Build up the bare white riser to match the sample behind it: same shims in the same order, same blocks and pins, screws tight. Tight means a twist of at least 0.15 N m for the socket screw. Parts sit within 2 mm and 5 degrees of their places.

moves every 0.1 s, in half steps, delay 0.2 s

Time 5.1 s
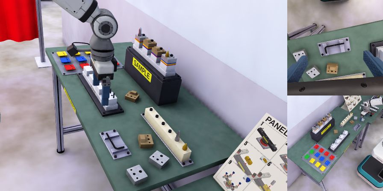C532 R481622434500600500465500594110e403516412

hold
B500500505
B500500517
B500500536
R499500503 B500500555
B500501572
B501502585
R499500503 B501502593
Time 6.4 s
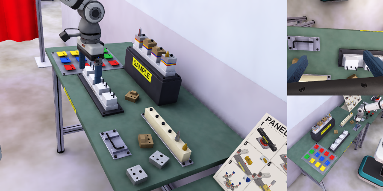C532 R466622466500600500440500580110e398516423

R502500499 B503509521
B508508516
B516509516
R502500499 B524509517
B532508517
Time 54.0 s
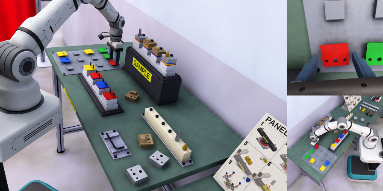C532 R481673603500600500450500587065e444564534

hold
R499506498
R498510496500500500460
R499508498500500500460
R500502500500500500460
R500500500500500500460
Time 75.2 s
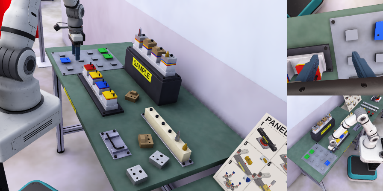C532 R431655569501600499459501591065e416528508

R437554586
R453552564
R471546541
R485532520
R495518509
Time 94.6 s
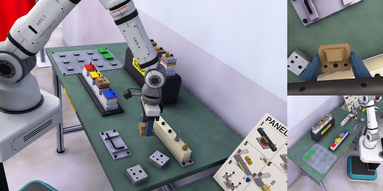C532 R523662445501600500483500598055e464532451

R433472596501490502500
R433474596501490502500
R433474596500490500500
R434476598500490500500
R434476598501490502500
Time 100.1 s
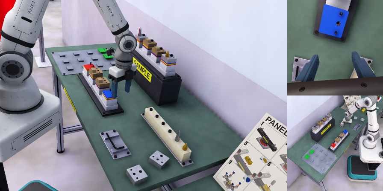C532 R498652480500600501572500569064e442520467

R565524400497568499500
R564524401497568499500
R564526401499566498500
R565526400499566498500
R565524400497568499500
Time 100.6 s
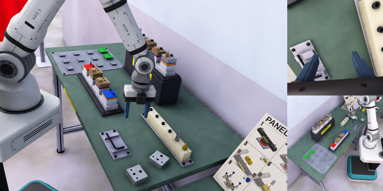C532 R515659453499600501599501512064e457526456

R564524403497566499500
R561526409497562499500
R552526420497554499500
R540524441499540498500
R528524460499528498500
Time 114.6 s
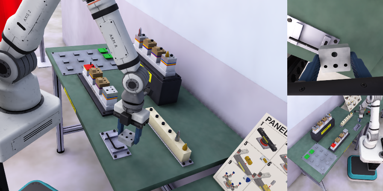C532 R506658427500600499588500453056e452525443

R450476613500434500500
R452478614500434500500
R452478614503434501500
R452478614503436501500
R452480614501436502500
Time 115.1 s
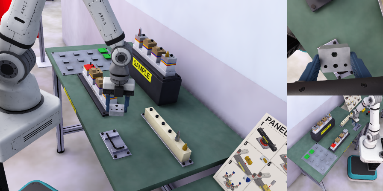C532 R493652458500600499599500513056e439518457

R453484615501434502500
R451488616503434501500
R451488615503434501500
R451488615501434502500
R453490615501434502500
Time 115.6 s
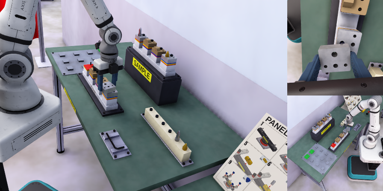C532 R480648490500600499573500569056e429515466

R454494617503434501500
R452494618503434501500
R451494616501434502500
R453498615501436502500
R456500612501438502500
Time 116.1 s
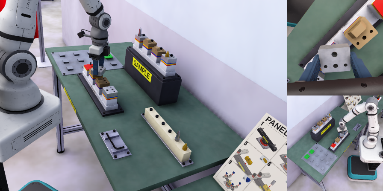C532 R467646521501600500518500598056e425517478

R459502599501444502500
R466506583502454499500
R476514560502466499500
R486524540501478502500
R493526523501488502500
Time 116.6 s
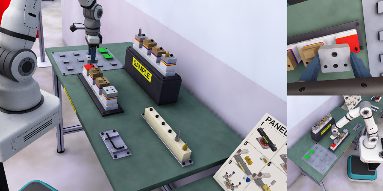C532 R456647549500600499465501594056e424521493

R498518510
R499508503
hold
hold
hold
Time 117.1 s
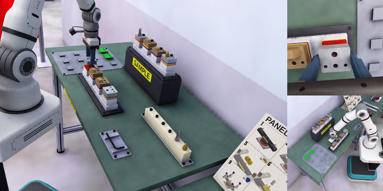C532 R453653555500600500454500589056e426525499

R499506498500498500500
R499514498
R499520498
R499522498
R499518498
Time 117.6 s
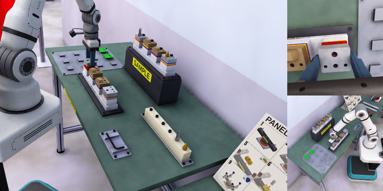C532 R453655555500600500454500589056e427525501

R500512500500500500510
R500504500500500500508
hold
R500502500500500500500
hold
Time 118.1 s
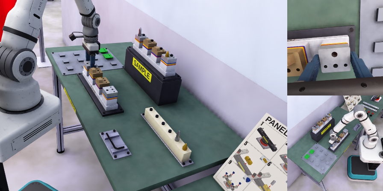C532 R453659555500600500454500589063e428527503

hold
hold
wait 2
R500482500
R500466500
R504456494
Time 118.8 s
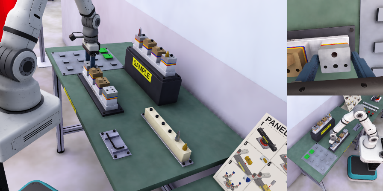C532 R453659555500600500454500589064e428527503

R512456488500500500460
R529468473500500500460
R548480457500500500460
R568490439
R581494424
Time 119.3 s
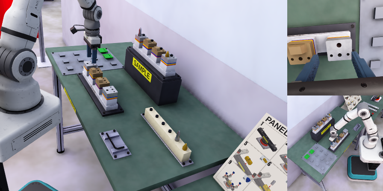C532 R456649552500600500454500589064e426523495

R587498418
R589500418499500498468
R589502418
R589506418
R590510419
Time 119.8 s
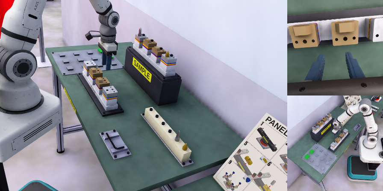C532 R478648531500600501454499589036e434521486

R590512419
R587516418
R588516420
R590518419
R590518419
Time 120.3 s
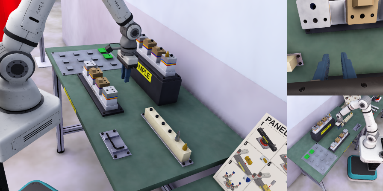C532 R502650509500600501454499589022e446524478

R585520422
R576520428
R560522445
R542524462
R522518481
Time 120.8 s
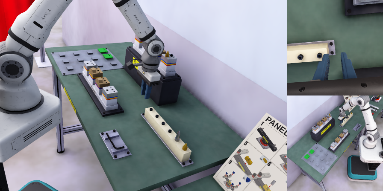C532 R524655487500600501454499589022e461531471

R510512493
hold
R500502500498502501500
R500500500
R500500500500500500500
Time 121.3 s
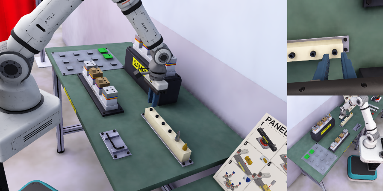C532 R530660482500600500454500589022e467534469

R500500500
hold
R500502500
R500512500
R502522499
R502526499
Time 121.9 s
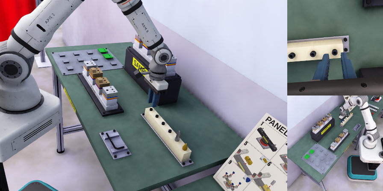C532 R530660482500600500454500589022e467535469

R499524498
R499518498
R500510500500500500478
hold
hold
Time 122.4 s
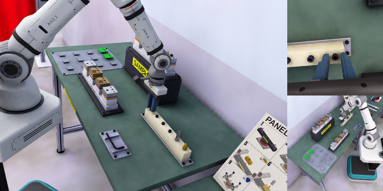C532 R530666482500600500454500589022e470537470

hold
hold
hold
R500498500
R500482500
R500460500
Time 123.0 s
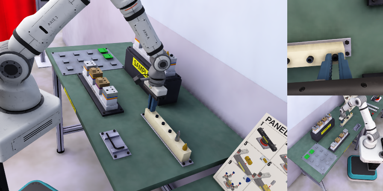C532 R530666482500600500454500589012e471538470

R498434501
R494418505
R482428518
R465450534
R443470556
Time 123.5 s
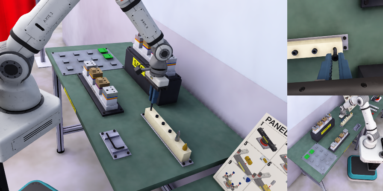C532 R530653482500600500454500589012e463532468

R423480575
R412484584
R411484587
R413484586
R411486587
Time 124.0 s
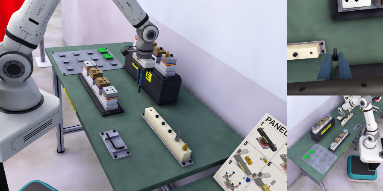C532 R513644499500600499454501589012e449524473

R409486588
R412484589
R412484589
R411486587
R412488584
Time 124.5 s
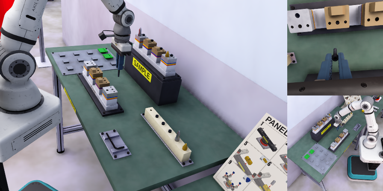C532 R489640523500600499454501589012e435520480

R414490585
R418498584
R423510576
R442522559
R460526541
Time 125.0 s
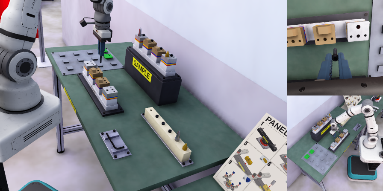C532 R466638546500600500454501589012e426519487

R480522523
R493514508
R498506501
hold
hold
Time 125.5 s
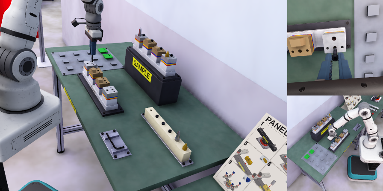C532 R456643556500600500454500589012e424522495

R499508498
R499518498
R499524498
R500528500
R500530500
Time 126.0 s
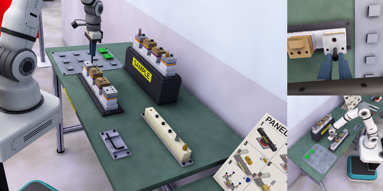C532 R456645556500600500454500589012e425523496

R500530500
R500522500
R499514498500500500510
R500506500500500500504
hold
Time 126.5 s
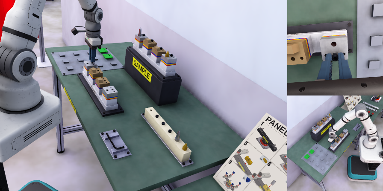C532 R456653556500600500454500589012e427525500

R500502500
hold
hold
hold
R495504489
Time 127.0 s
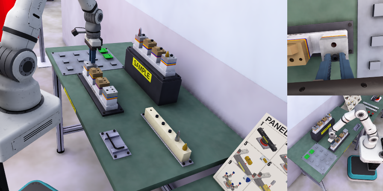C532 R456654556500600500454500589016e427526501

R491508482
R508506494
R527504505
R521502516
R502502519
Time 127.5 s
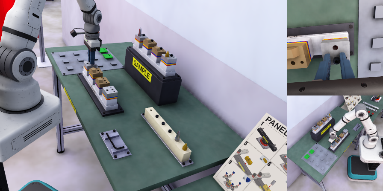C532 R455654555500600501454499589018e427526500

R476500505499500498500
R464500489
R476500483
R500498482
R524498495
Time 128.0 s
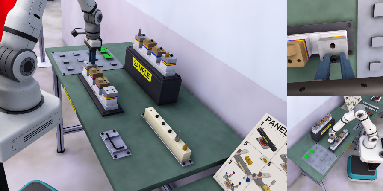C532 R454655556500600499454501589018e427526502

R534500510
R524500517
R502498519
R476498505
R464500489
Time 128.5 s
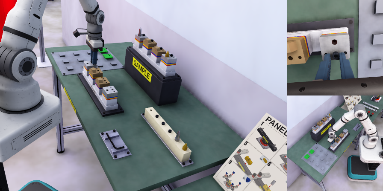C532 R458655557500600500454500589016e429527502

R475498481
R499498483
R524500495
R536500510
R524500517
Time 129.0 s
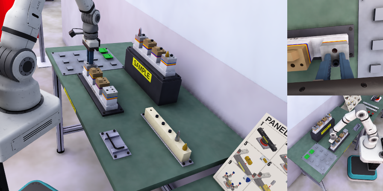C532 R454655554500600500454500589017e427525500

R501500520
R476500505
R465500488
R476500483
R498498481
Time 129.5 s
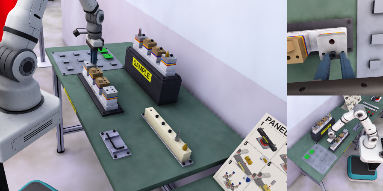C532 R456655557500600499454501589018e428527502

R524498495
R534500510
R524500517
R502500519
R476500505
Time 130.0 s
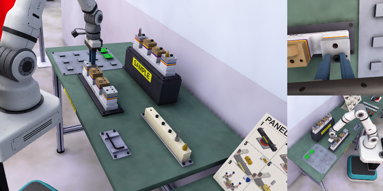C532 R457655556500600500454500589018e428526501

R464500489
R475500481
R498498481
R524498495
R536500511
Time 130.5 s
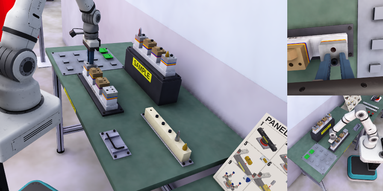C532 R453655555500600500454501589016e427526501

R524500517
R500498518
R476498505
R466500490
R475500481
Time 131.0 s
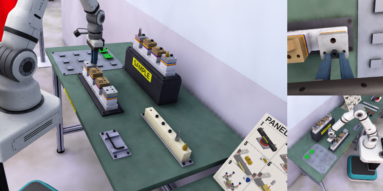C532 R458655557500600500454500589018e429527503

R498498481
R524498495
R536500511
R525500519
R503500521
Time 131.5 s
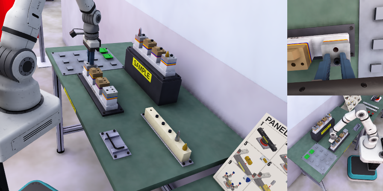C532 R455655555500600500454500589019e427526501

R478500506
R463500491
R465500492
hold
hold
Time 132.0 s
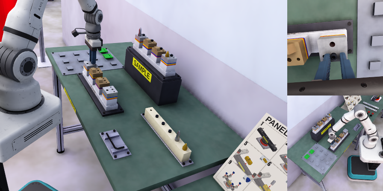C532 R455655556500600500454501589019e427526502

hold
R499498494
R508498485
R523500493
R534500510
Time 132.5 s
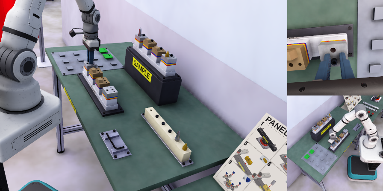C532 R453655555501600499454501589016e426526501

R525500519
R505500520
R478500506
R464500490
R480498492
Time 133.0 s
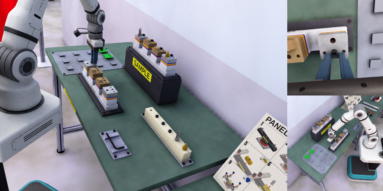C532 R458655558499600500454500589017e429527503

R505496497
R512496503
hold
hold
hold
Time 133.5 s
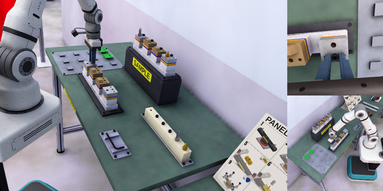C532 R456654556500600500454500589016e428526501

hold
R503486496
R505472493
R517470481
R534478464500500500506
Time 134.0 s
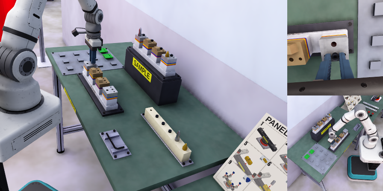C532 R456653556500600500454500589016e427526501

R556486445
R571490426
R579496416
R584502411
R585504413
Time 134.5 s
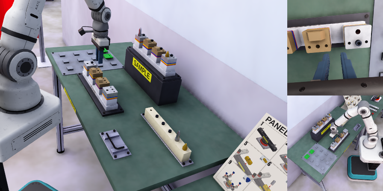C532 R468648544500600500454500589022e430522491

R585508413
R584510411
R584512411
R585512413
R585512413
